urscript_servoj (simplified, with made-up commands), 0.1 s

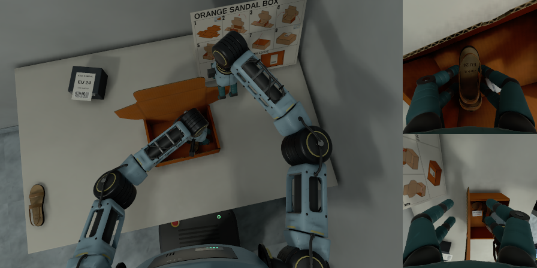R joints 85 21 -71 60 77 -101 -149, 595 -152 264, 0 0 -100, -99 -11 0, 56, tips 19 -36 131, 19 36 132, -19 37 131, -19 -36 131. L joints 55 -2 -71 63 50 -90 -46, 478 -44 55, -1 1 -100, 25 97 1, 29, tips 19 22 131, 19 -23 130, -19 -26 130, -19 23 130. Torso joints 720. Base. Camera 251 -38 1118, 22 -3 -98, -13 -99 0
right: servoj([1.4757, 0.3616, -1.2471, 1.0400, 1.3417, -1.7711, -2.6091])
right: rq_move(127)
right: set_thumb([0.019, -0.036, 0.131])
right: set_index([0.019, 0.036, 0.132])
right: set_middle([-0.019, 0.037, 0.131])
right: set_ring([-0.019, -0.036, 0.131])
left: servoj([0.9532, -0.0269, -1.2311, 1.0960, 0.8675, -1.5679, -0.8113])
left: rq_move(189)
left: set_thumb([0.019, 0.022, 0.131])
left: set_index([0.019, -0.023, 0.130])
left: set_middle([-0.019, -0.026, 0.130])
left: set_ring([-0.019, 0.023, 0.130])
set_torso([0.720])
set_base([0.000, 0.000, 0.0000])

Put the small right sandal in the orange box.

right: set_index([0.019, 0.036, 0.131])
right: set_middle([-0.019, 0.036, 0.131])
left: servoj([0.9141, -0.0433, -1.2518, 1.0184, 0.8402, -1.4804, -0.8416])
left: rq_move(223)
left: set_thumb([0.019, 0.011, 0.128])
left: set_index([0.019, -0.010, 0.126])
left: set_middle([-0.019, -0.011, 0.126])
left: set_ring([-0.019, 0.012, 0.127])
